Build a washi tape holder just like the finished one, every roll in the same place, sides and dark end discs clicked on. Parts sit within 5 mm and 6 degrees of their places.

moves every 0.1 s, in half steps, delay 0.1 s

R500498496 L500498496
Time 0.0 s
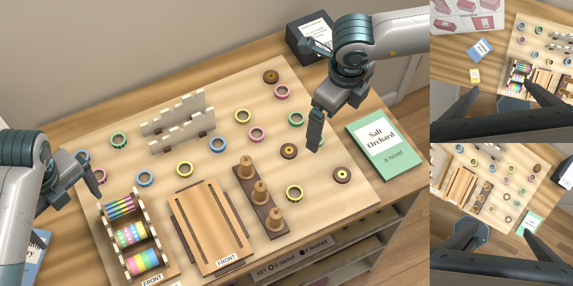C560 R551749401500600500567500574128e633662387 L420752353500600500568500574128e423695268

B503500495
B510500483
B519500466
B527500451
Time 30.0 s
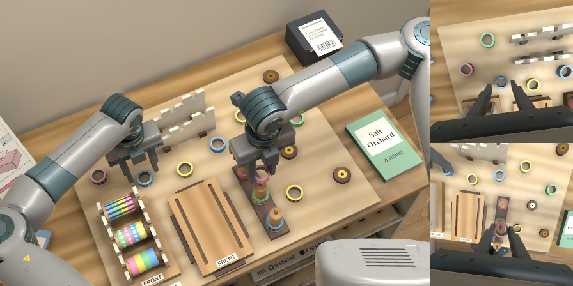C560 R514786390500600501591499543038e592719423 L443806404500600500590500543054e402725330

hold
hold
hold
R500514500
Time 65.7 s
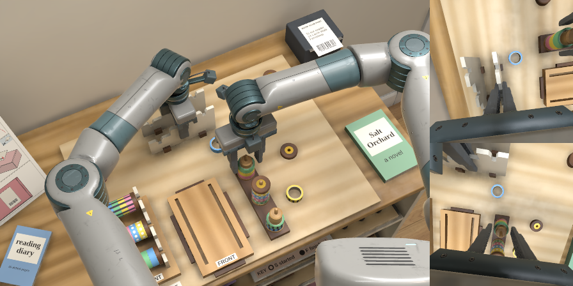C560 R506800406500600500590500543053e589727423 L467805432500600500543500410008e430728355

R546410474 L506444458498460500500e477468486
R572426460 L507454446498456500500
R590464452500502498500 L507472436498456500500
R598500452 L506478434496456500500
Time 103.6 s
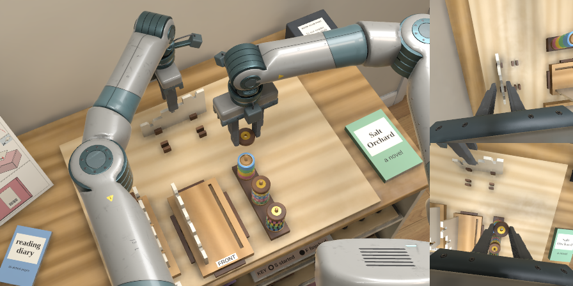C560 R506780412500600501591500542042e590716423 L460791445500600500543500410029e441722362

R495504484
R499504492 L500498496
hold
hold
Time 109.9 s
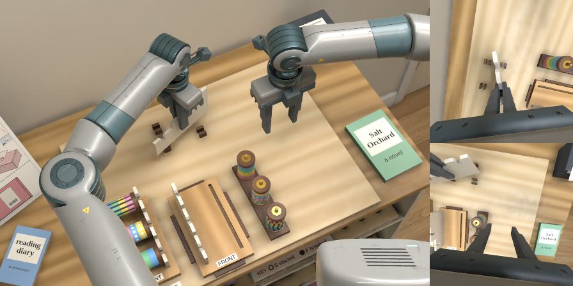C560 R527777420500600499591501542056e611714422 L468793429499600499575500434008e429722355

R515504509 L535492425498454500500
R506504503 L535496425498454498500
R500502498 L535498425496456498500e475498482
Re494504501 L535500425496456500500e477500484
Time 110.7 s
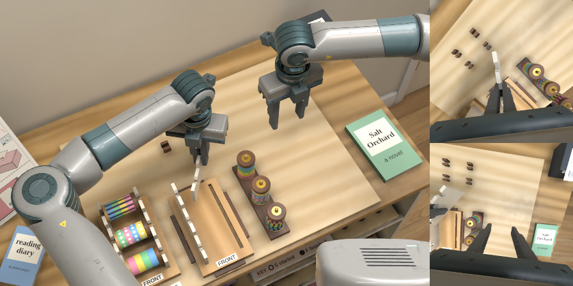C560 R530778423500600499591500542056e615715422 L481793403500600497599500485008e419721348

L534506427498454500500
L534508427496454500500
L534510427496456500500
L534512429498456500500
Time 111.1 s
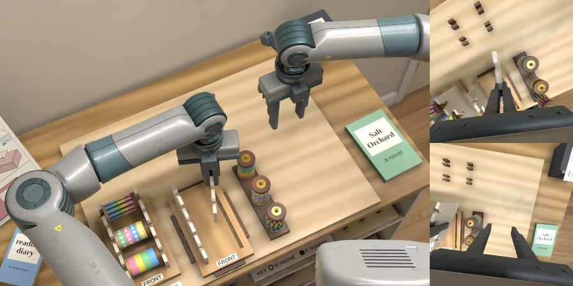C560 R530777422500600499591500542056e615716422 L487794390501600496599500513008e417721346

L532514432498458500500
L527514442498464500500
L518512457498474500500
L510510475498484500500
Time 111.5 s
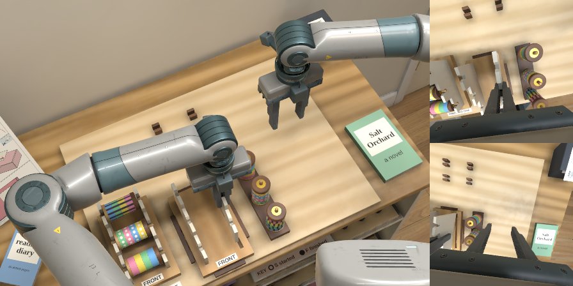C560 R530777422500600499591500542056e615716422 L493797379501600495593501537008e416723345

L505508486
L503504494500496500500
hold
hold
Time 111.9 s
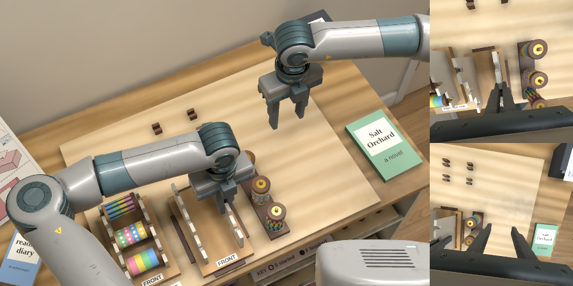C560 R530777422500600499591500542056e615716422 L494798377502600495591501542008e416724345

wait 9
L500508500500500498500
L500516502500498498500
L498522502
L498518502
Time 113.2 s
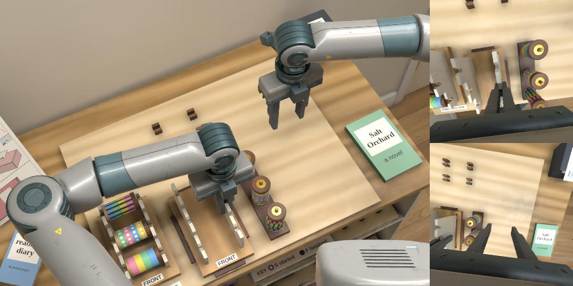C560 R530777422500600499591500542056e615716422 L494800377502600495591500542008e416725345

L498512504
L497506506502500500500
L498504504504500500500
L498502500506500503500
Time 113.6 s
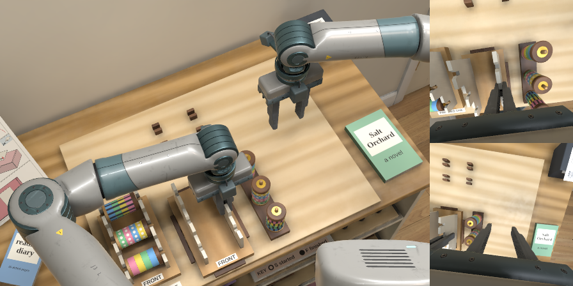C560 R530777422500600499591500542056e615716422 L493803378502600495590500543008e416727345

L500504498506500503500
L500504496506500503500
L500504496506500503500
L501506494
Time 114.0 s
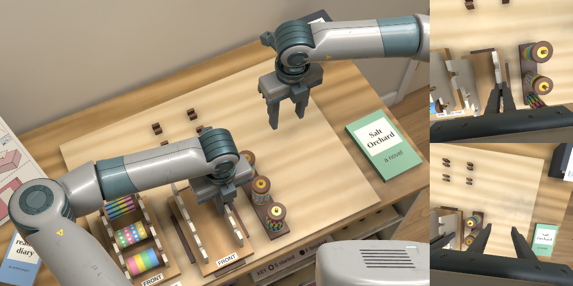C560 R530777422500600499591500542056e615716422 L493804378501600498590500543008e416727345

L501508494
L500512496
L500514498
L500518498
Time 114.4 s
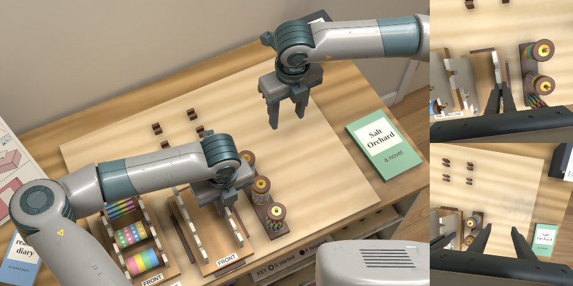C560 R530777422500600499591500542056e615716422 L493805378500600500590500543008e416728345

hold
hold
L500516496500500500500
hold
hold
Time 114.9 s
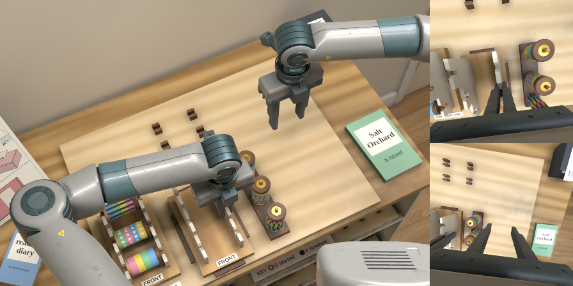C560 R530777422500600499591500542056e614716422 L493805378500600500590500543008e416728345

L500506496500500498500
L498496496502500496500
L498494496
Le493492493
hold
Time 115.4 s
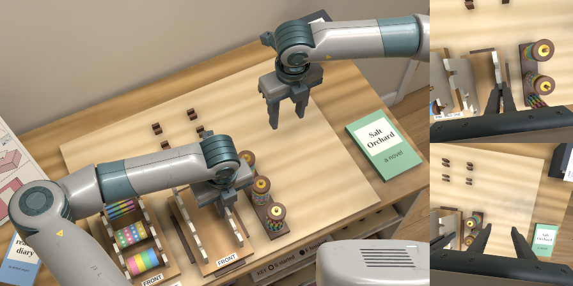C560 R530778423500600499591500542056e615716422 L493805378501600501590499543008e415728344

hold
hold
hold
R498500496496512498500 L502498498500500500500
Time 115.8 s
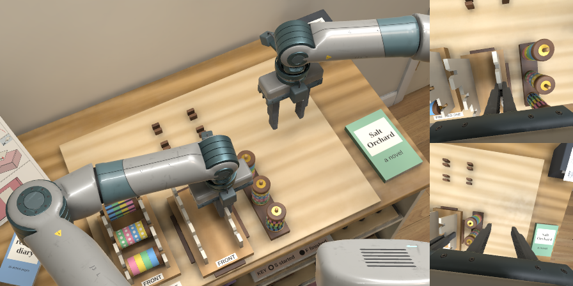C560 R530777422500600499591500542056e615715422 L493805378501600501590498543008e415727344

R495502494492526497500 L502500498500500502500
R489506491484548495500
R485510489479568492500 L502500498
R483512489475582490500
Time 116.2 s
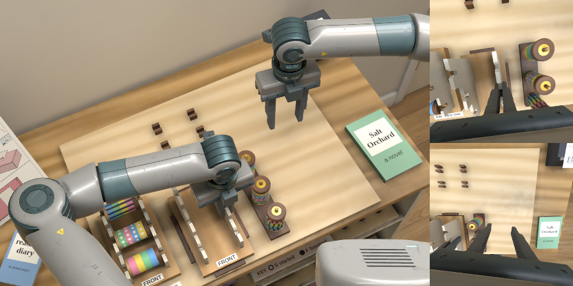C560 R529778422502600493597500524056e613716422 L493805378500600500590500543008e416727345

R483512489473588486500e476508504 L500498498500500500520
R483512489473588484500
R483512489474588480500
R483514489474586476500
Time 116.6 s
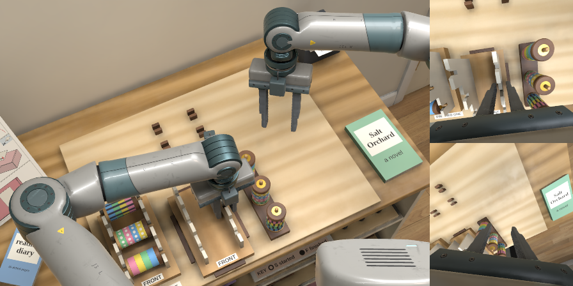C560 R525781420502597475595491471056e609718423 L494805378500600500590500543028e416727345

R483514489472586474500 L500498498
R483514489472584470500 L500486498
R483512489473584468500 L500466498
R483514489473582464500 L498436496
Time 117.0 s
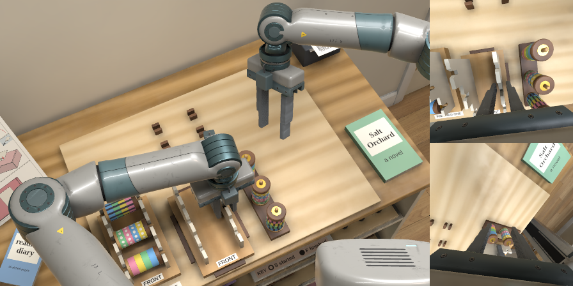C560 R522784418500591458564467431056e605721423 L494804378500600500590500543028e416727345

R483514489473582462503 L493412493500500500503
R483514491471580459500e478512502 L472402480
R485512491472578457500e478512502 L445408465500500500509
R483512491470576455500e476512502 L420426451
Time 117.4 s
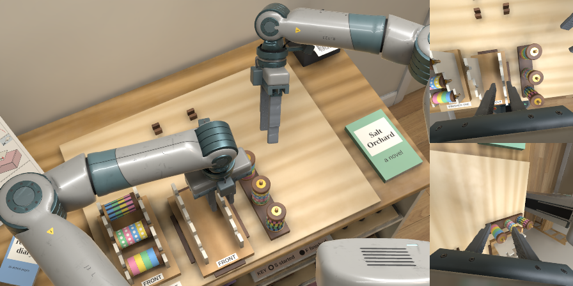C560 R519787417496582443513444418059e601723423 L491789376500600500590500543040e414718343

R483512489468574451500 L406442444500500500509
R483512491468572449500 L399456437
R483514491468570447500 L397466437498500500505
R483514492466568447500 L395476435
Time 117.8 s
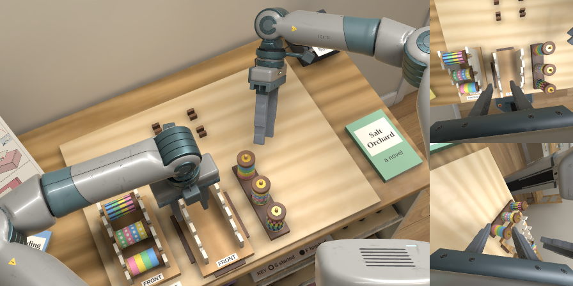C560 R516789416490571431459434437059e598726424 L474779366501600501590499543054e401711327

R483512492465568445500 L397482435
R485512493463566443500 L403488440
R485514491463562441500 L412494446
R487514493461560440500 L435500458
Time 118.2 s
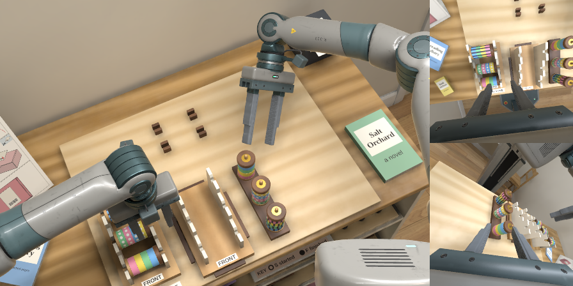C560 R513792414482559422419446478059e596729423 L456776355501600500590499543054e389712306

R485514493461558438500 L458506472
R487512493459554440500e482518498 L479508484
R487512493461548444500 L491506493
R489514493470536457500
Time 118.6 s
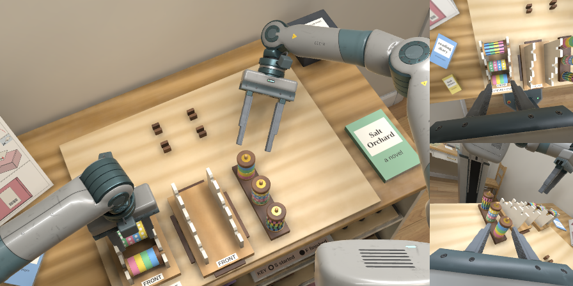C560 R510794413474547416404481519059e594733423 L448777351501600500590499543054e385714294

R491514491482524472500 L500500498
R493512491491512487500
R497508492
hold
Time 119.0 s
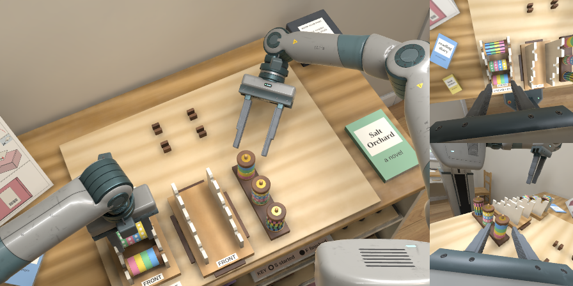C560 R508797412469542415406500534059e593735423 L448777350501600500590500543054e385714294

R500502496
hold
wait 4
R504498498
L504498498
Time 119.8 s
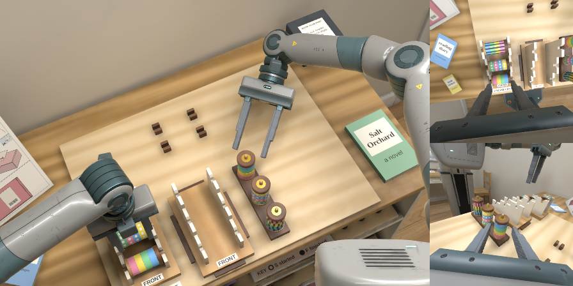C560 R508798412469542415406500534059e593736423 L448777350500600500590500543054e385714294

hold
hold
hold
R497510486500500500497
R492524471
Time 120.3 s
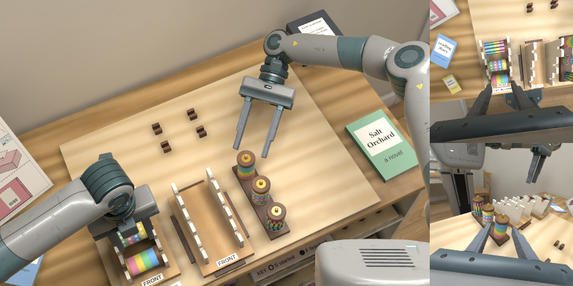C560 R508798412469542415406500534059e593736423 L448777350500600500590500543054e385714294

R489534459500498498500
R488532457
R489522463
R492514475
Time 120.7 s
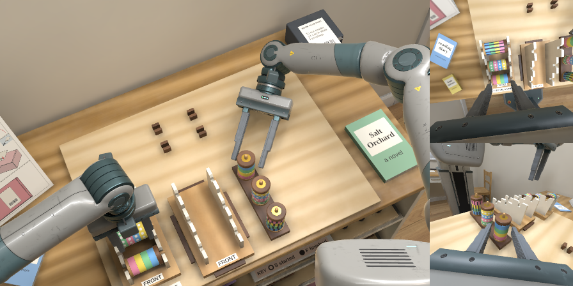C560 R506803406470542414406500533056e593738423 L448777350500600500590500543054e385714294

hold
R501500494502500500480
hold
hold
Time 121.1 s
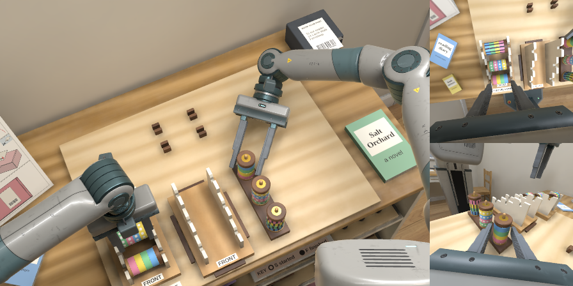C560 R505805403470542415406501533040e593739422 L448777350500600500590500543054e385714294

hold
R502498498500500502495
hold
R502496498
R502482498
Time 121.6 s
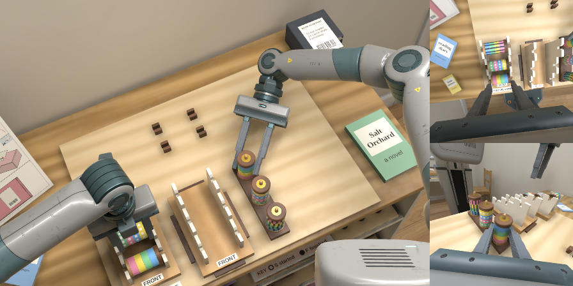C560 R505805403470543415406500533040e593739422 L448777350501600500590500543054e385714294

R502464498502498500500
R503446494517482508500
R503438490535464517500
R500436478548448528500
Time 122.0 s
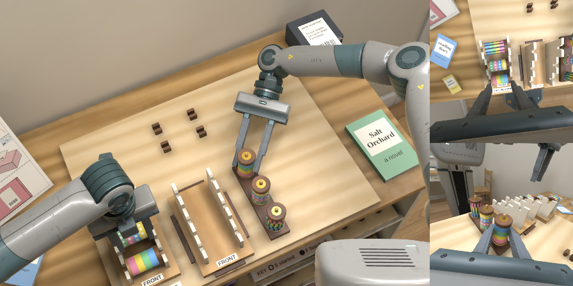C560 R505800403472545415405498531040e594735423 L448777351500600500590500543054e385714294

R499440470553440533500
R493446459555434537500e472414498
R490452453553432541500e474416494 Le500492500
R486460447551430542500
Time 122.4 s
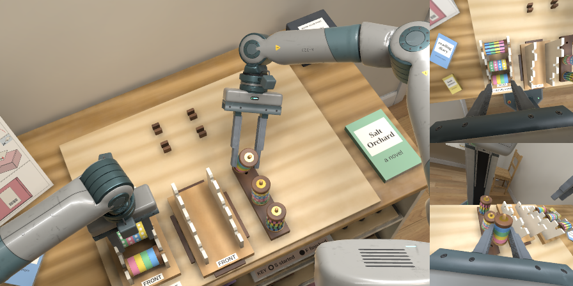C560 R505789398489567426403475492040e591720423 L448777350501600500590500543054e385714294

R485464444548432544500
R481470440546432544500
R477476438542430546500
R475484436540428546500
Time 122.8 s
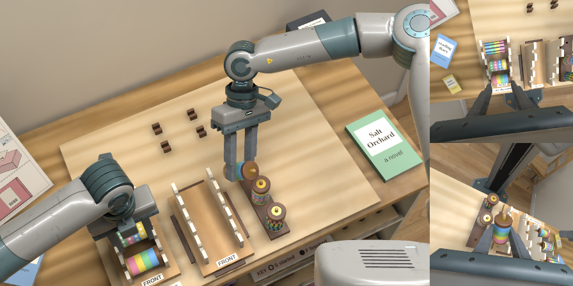C560 R502783388496585448427462444040e588706422 L448777350501600500590500543054e385713294

R474490434540428548500
R474500432538430547500
R472508431538430549500
R472518433536428549500e482502498
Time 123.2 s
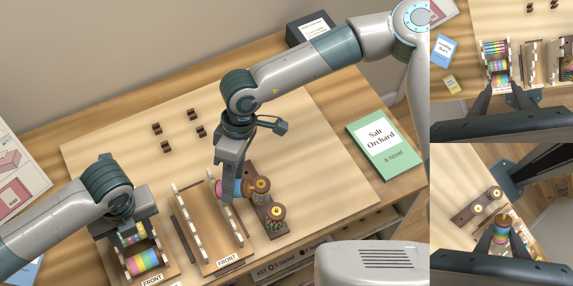C560 R497782377489594468472466410040e585701420 L448777350501600500590500543054e385713294

R471526435534426549500e482512500
R475536440534428543500
R479542446533432537500
R484542456524454524500
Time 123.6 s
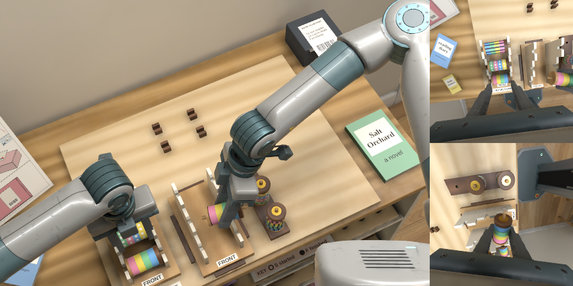C560 R491786365472594481523487403040e581702420 L448777350501600500590500543054e385713294

R489538467
R496528478
R499518488
R503508494500500500500
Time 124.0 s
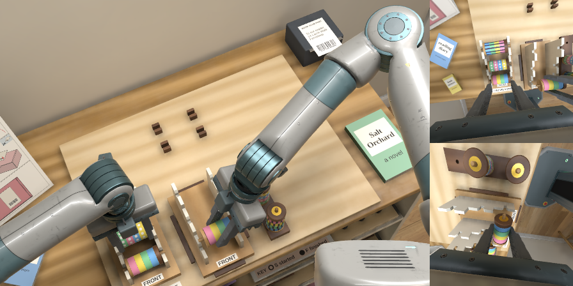C560 R489793359466593484543500410040e575707420 L448777350501600500590500543054e385713294

hold
R502498498
hold
hold
hold
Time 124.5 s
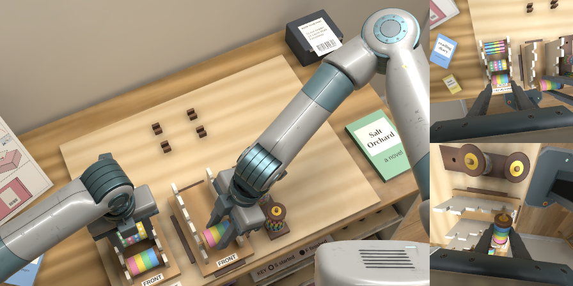C560 R488795358466593484543500410040e574708420 L448777350501600500590500543054e385713294

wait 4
R500500500
R500504500498502500500
R500510500
R500516500
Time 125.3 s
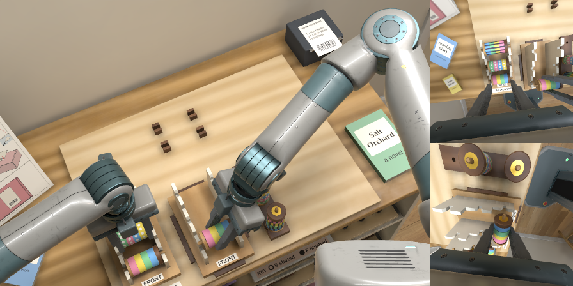C560 R488795358466593484542500409040e574708420 L448777350501600500590500543054e385713294

R500518498500500502500
R500520496500500504500
R502520498497500508500e514522505
R504522498497500508500e516526505
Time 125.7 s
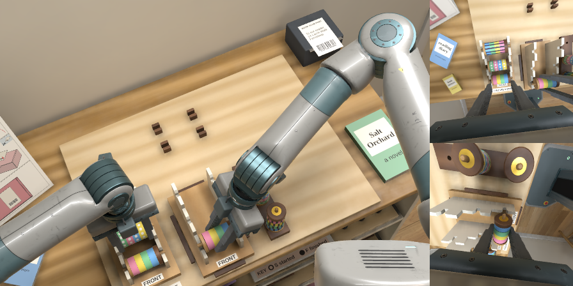C560 R488799358465592483542500409040e574712421 L448777350501600500590500543054e385713294

R504524500497500506500
R504526498
R502522500
R502518498
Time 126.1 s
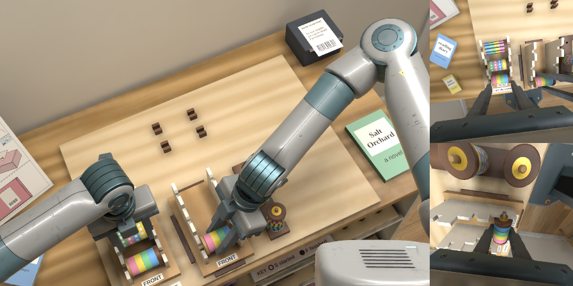C560 R488804358462591482542500409040e576716422 L448777350501600500590500543054e385713294

R502512500
R502508500
hold
hold
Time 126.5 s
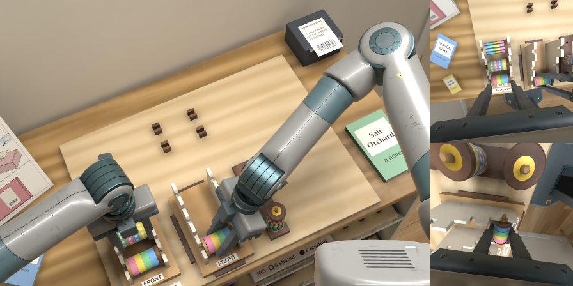C560 R488806358462591482542500409040e576719422 L448777350501600500590500543054e385713294

hold
R502498498500500500510
R502498498500500500508
hold
hold
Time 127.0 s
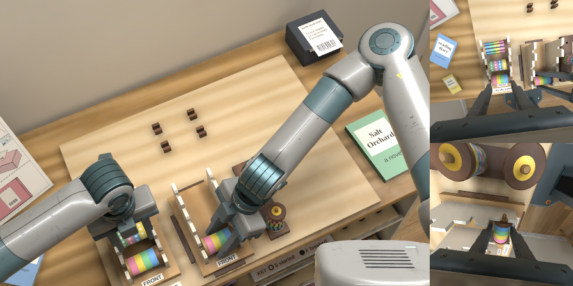C560 R488806358462591482542500409049e576719422 L448777350501600500590500543054e385713294

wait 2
R502496498
R502482498
R504464500498502500500
R506440504493514491500e504448496
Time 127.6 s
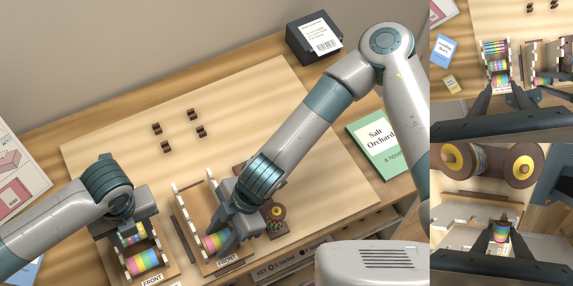C560 R488805358462591482542499409048e576719422 L448777350501600500590500543054e385713294

R511424511486528481500e503430492
R518424524477546468500
R525434538472558457500
R532446551466564453500 L502498500
